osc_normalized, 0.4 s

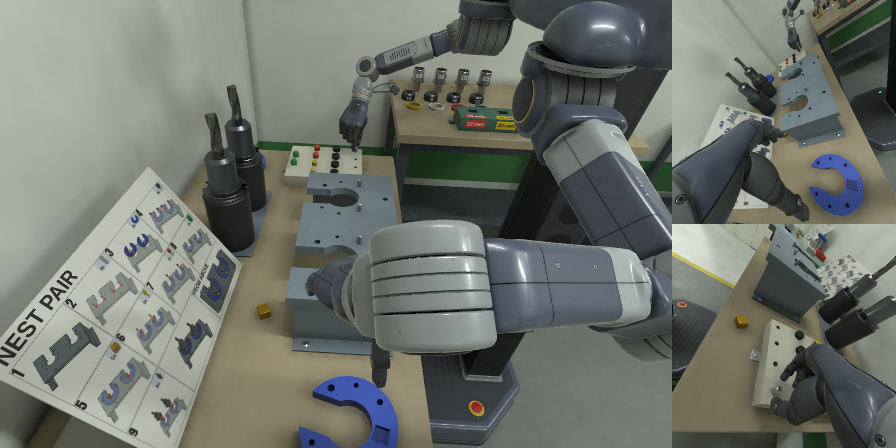R 344 -388 66, 0 0 -100, 34 94 0, 15, tips 15 26 124, 15 68 125, 6 43 74, -10 40 66, -22 39 59. L 351 480 285, 0 0 -100, -34 94 0, 96, tips 15 12 123, 21 -106 124, 4 -106 125, -13 -107 122, -28 -104 102. Base. Camera 379 738 656, 1 -77 -64, -100 -5 3

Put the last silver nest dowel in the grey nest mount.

[0.000, 0.002, -0.052, 0.000, 0.000, 0.000, 0.87, 0.001, 0.033, 0.000, 0.002, -0.039, 0.001, 0.000, 0.000, 0.000, 0.000, 0.000, 0.000, 0.000, 0.000, 0.000, 0.000, 0.000, 0.000, 0.000, 0.000, 0.000, -1.00, 0.000, 0.000, 0.000, 0.000, 0.000, 0.000, 0.000, 0.000, 0.000, 0.000, 0.000, 0.000, 0.000, 0.000, 0.000, 0.000, 0.000, 0.000]
